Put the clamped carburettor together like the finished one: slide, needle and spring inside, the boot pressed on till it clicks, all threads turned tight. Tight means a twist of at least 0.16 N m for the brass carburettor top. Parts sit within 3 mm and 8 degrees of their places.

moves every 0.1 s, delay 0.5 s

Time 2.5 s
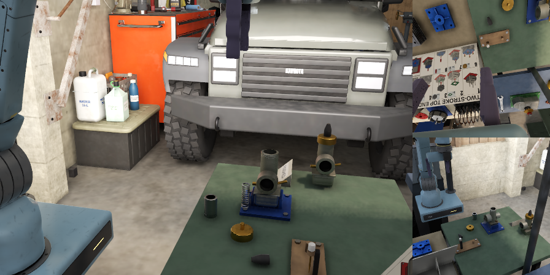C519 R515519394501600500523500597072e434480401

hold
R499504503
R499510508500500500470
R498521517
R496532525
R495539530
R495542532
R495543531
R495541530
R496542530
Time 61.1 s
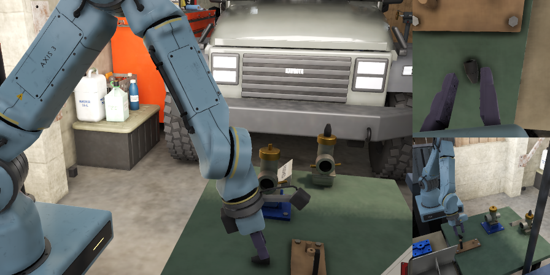C519 R528607394537593499499500400030e465496419

R500511504
R500514504
R500513502
R500508501
R500503501
hold
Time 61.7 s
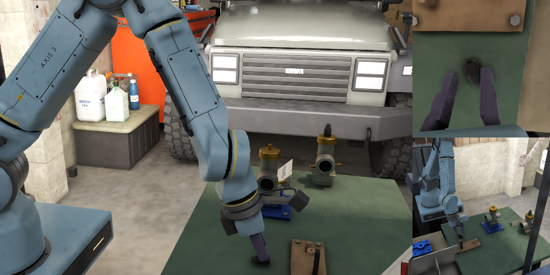C519 R528608395538593499498500400030e465496418

hold
R500500500500500499479
hold
hold
R500500501
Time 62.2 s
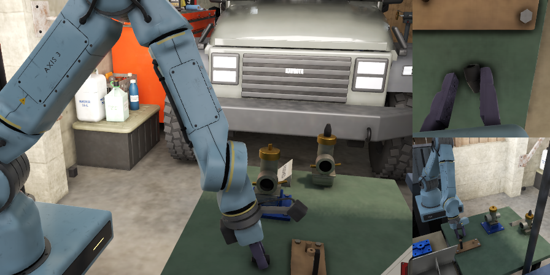C519 R528613396538593499498500400030e468498415

hold
hold
hold
hold
R500492501500499501500
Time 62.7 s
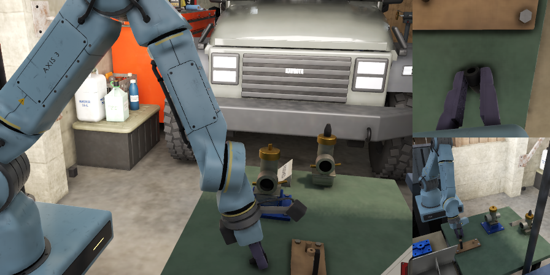C519 R528613396538592499498500400017e468498414

R500484503500498502500
R501479508500495504500e491497530
R501477511500492507500e492500536
R501475513499489509500e493502536
R500475514497485513500e496505532
R500476516496480517500e500506524
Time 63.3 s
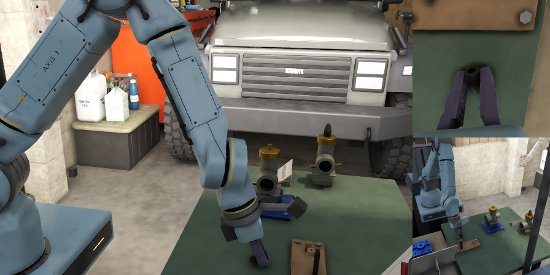C519 R528610396538593500499500400017e467497415

R500475517494476520500
R500473518491473522500
R500472520489471523500
R501471520486470522500
R502472520484470520500
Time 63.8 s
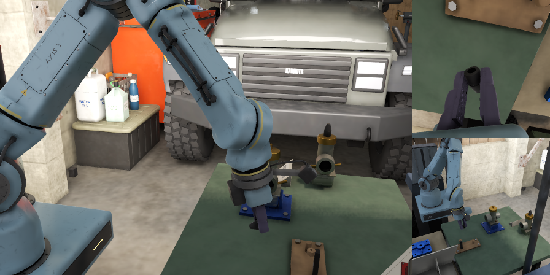C519 R528596404517599503525499403017e463498435

R503473521482470518500
R505472521480469516500
R506473522478469513500
R507474522477470511500
R508475523476470508500
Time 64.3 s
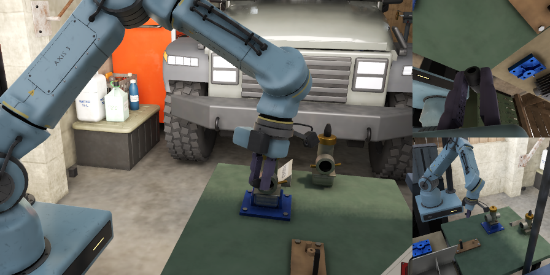C519 R528580414481596479571498430017e464502443

R509475525475470505500
R510477528475470502500
R512482530475470500500
R512487532475470497500
R512497534475470494500
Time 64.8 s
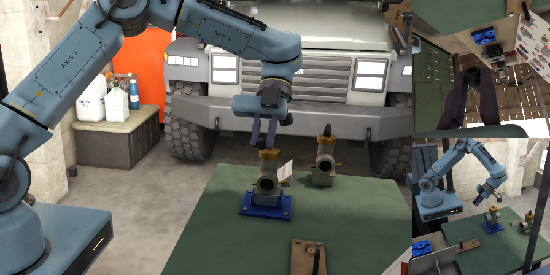C519 R531565426487572431598498480017e459507459

R510513531478471492500
R509527524482475492500
R505534514488483494500
R502531505494491497500
R501521501
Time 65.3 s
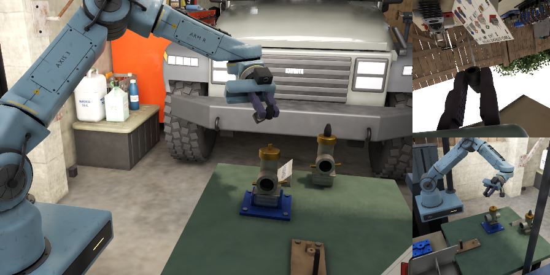C519 R536555441529536411595498530017e448510472

R500511500
R500506500500500500500
hold
hold
R500500499
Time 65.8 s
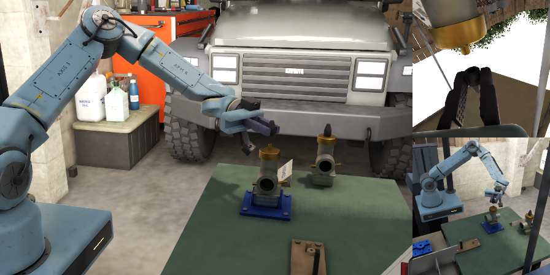C519 R539569450560510420580500560017e440523488

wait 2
R500503500502500500500
R500506501503500499500
R500507500
R500505500
R500503500
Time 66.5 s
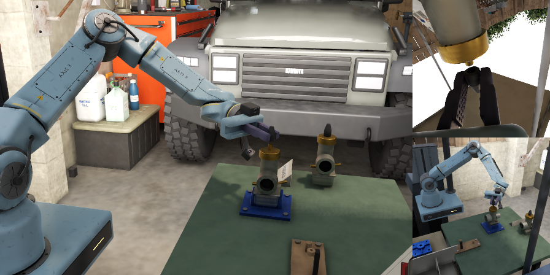C519 R539571450560510421580500560017e440524488

R500502500
hold
hold
hold
R500504500
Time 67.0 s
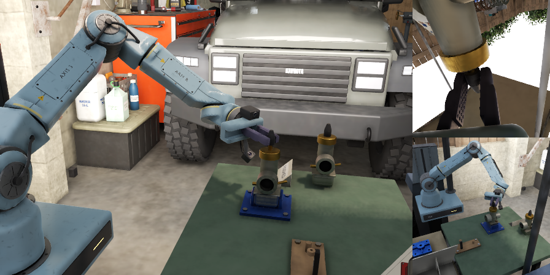C519 R539573450560511421580497560017e441524489

R500508500
R500510500
R500508500
R500508499
R500509500501500501500
R500509499
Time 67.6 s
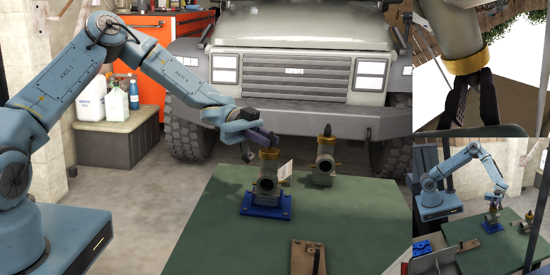C519 R539575450560511421580497560017e441526489

hold
hold
hold
R500505500
R500503500
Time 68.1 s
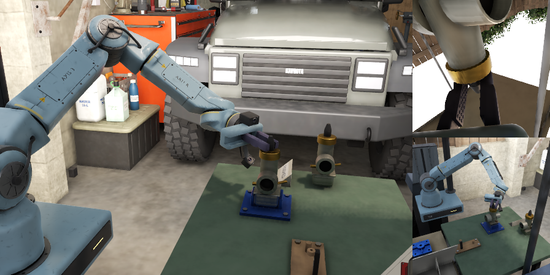C519 R539577450560510421580497560017e442527490

R500501500
R500500500
R500499500
hold
hold
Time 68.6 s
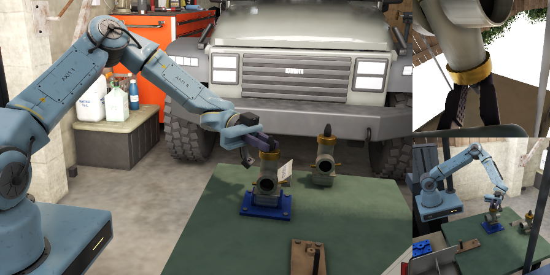C519 R539577450560510421580498560016e442527490

R500499500500500500514
hold
hold
hold
hold
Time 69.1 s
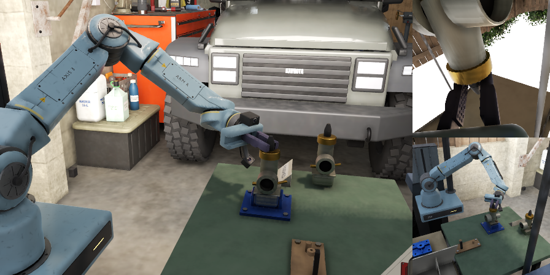C519 R539577450560511421580498560016e442526490

hold
R499496502500500500519
R498490506
R495479511500500500540
R491467516500500500535
R488461518
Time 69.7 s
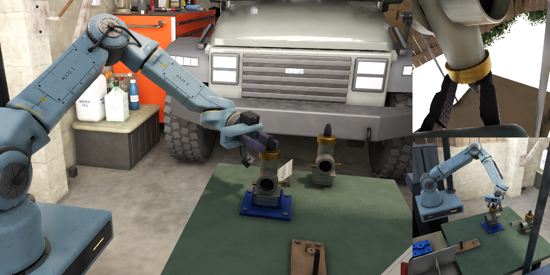C519 R539577450560511421580498560031e442526490

R486462516
R488471512
R493481508
R497491503
R499496501
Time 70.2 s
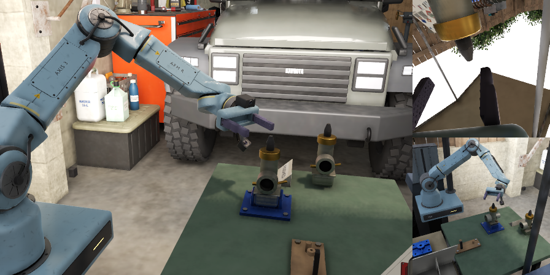C519 R535563457560512421580498560072e435518487

R499498501
hold
hold
hold
hold
